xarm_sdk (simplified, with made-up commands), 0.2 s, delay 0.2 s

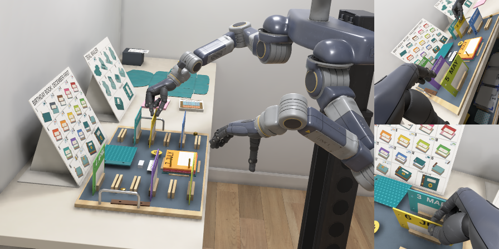R 488 -277 117, 14 45 -88, 96 -29 0, 0, tips 15 37 124, 17 54 126, 6 44 74, -10 40 66, -21 39 60. L 374 327 206, 14 -21 -97, -54 80 -26, 96, tips 15 12 123, 21 -106 124, 4 -106 125, -13 -107 122, -28 -104 102. Base. Camera 835 1600 763, -23 -91 -34, -97 22 7
right.set_servo_cartesian([488.1, -276.6, 117.5, 179.9, -28.2, 73.4])
right.set_gripper_position(0)
right.move_thumb(15.4, 36.9, 124.3)
right.move_index(16.7, 53.8, 126.2)
right.move_middle(6.1, 43.6, 74.2)
right.move_ring(-9.9, 39.9, 65.9)
right.move_little(-21.0, 39.2, 59.9)
left.set_servo_cartesian([374.3, 327.0, 205.9, -165.1, -0.2, -146.3])
left.set_gripper_position(850)
left.move_thumb(15.0, 12.0, 123.1)
left.move_index(21.1, -105.7, 124.2)
left.move_middle(4.0, -106.2, 125.3)
left.move_ring(-12.5, -106.9, 121.5)
left.move_little(-28.1, -104.4, 102.2)
base.move(0.0, 0.0, 0.0)

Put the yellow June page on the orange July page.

right.set_servo_cartesian([487.8, -276.2, 127.5, 180.0, -28.2, 73.4])
right.move_thumb(18.3, 59.8, 114.6)
right.move_index(21.4, 28.8, 114.8)
right.move_middle(6.1, 43.7, 71.2)
right.move_ring(-9.9, 39.9, 62.9)
right.move_little(-21.1, 39.2, 56.9)
left.set_servo_cartesian([374.4, 327.1, 205.8, -165.1, -0.2, -146.3])
base.move(-0.1, 0.2, 0.0)
